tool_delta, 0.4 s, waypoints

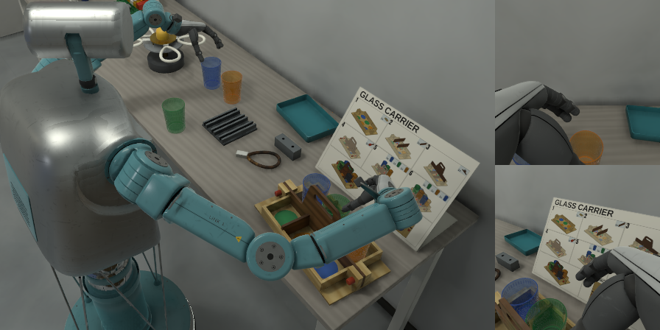R 280 874 789, -47 79 39, 64 1 77, 90, tips 16 -6 124, 21 99 125, 4 99 125. L -119 855 1431, 54 77 -34, -54 0 -84, 91, tips 15 6 124, 21 -99 126, 4 -100 125. Base. Camera 1086, 1 70 72, 100 -1 0

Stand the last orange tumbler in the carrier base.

R502500500500500500501t500501500i500500500m500499500 L499499499500500500499t500500500i500499500m500500500 B500596502
